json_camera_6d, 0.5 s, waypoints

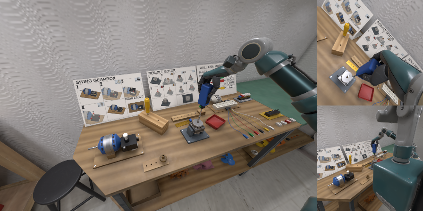R 229 -62 509, -2 81 58, -57 -49 66, 35, tips 20 23 125, 21 73 126, 3 73 125, -13 65 121, -27 67 109. Base. Head -9 36. Camera 1361, 0 -81 -59
{"arm": {"position": [0.229, -0.062, 0.509], "rotation": [-0.825, 0.319, -0.467, -0.565, -0.489, 0.664], "gripper": 0.035, "thumb": [0.020, 0.023, 0.125], "index": [0.021, 0.073, 0.126], "middle": [0.003, 0.073, 0.125], "ring": [-0.013, 0.065, 0.121], "little": [-0.027, 0.067, 0.109]}, "base": [0.000, 0.000, 0.000], "head": [-0.157, 0.628]}

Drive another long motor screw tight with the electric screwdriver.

{"arm": {"position": [0.233, -0.075, 0.486], "rotation": [-0.955, 0.160, -0.251, -0.297, -0.558, 0.775], "gripper": 0.020, "thumb": [0.016, 0.060, 0.111], "index": [0.020, 0.047, 0.118], "middle": [0.004, 0.058, 0.121], "ring": [-0.011, 0.061, 0.120], "little": [-0.027, 0.067, 0.109]}, "base": [0.000, 0.000, 0.000], "head": [-0.157, 0.628]}
